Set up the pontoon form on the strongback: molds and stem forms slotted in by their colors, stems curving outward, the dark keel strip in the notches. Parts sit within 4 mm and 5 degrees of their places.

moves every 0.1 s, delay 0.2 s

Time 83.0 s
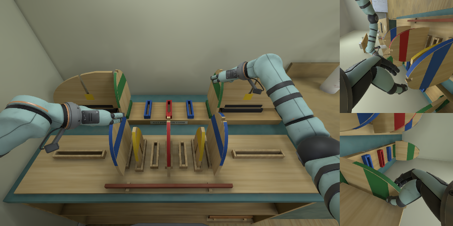C548 R553598388503571570400504501035t513515605i518563605m504562605e589583291 L451590328501570571400501500036t513485605i517437605m504436606e371577257 E500542

R505492496
R505488495
R503483494
R501479491
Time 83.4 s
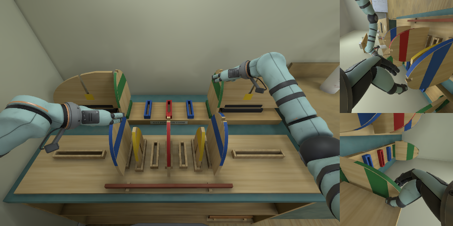C548 R555595387504571570400504501036t513515604i518564605m504563606e590582290 L450590328501570571400501500036t513485605i517437605m504436606e371577257 E500542

R499474485
R497472477500500501500e511499493
R494480466
R491491456
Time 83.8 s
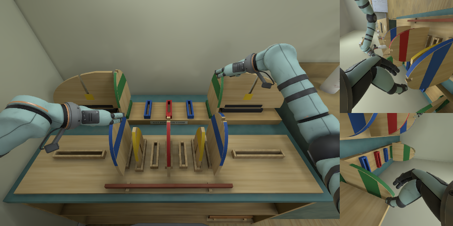C548 R555585381503571570400503501036t513515604i518564605m504563606e595580288 L451590328501570571400501500036t513485605i517437605m504436606e371577257 E500542

R490497452500499501500
R490499451500499502500
R489502452
R489504452e515511475
